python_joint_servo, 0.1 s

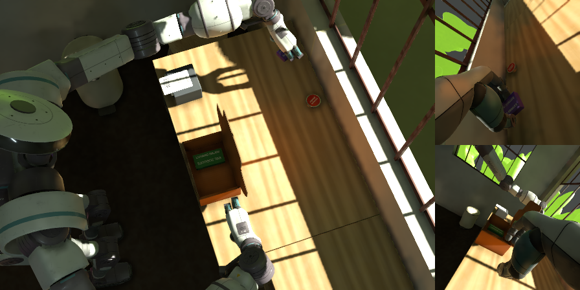R joints 82 72 -67 109 -50 55 108, 590 -247 932, 1 34 -94, 5 94 34, 62, tips 21 17 153, 30 99 154, 6 100 155. L joints 88 30 -39 46 76 -67 -76, 986 357 864, 28 13 -95, -37 93 2, 43, tips 21 -26 153, 30 -90 155, 6 -88 154. Torso joints 443. Base. Camera 461 -679 2644, 8 38 -92, 96 -28 -3
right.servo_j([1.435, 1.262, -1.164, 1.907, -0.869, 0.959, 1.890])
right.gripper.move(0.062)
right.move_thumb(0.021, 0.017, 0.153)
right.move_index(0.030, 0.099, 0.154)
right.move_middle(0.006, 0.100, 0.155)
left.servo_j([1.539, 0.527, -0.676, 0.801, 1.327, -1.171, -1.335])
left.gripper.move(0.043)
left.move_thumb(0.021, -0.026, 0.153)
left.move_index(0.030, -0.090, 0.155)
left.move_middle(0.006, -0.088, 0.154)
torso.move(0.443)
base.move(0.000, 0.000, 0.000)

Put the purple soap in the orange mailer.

right.servo_j([1.436, 1.263, -1.164, 1.912, -0.871, 0.957, 1.894])
right.move_thumb(0.022, 0.017, 0.153)
left.servo_j([1.482, 0.580, -0.662, 0.937, 1.333, -1.182, -1.275])
left.gripper.move(0.028)
left.move_thumb(0.022, -0.036, 0.151)
left.move_index(0.030, -0.082, 0.153)
left.move_middle(0.006, -0.085, 0.153)
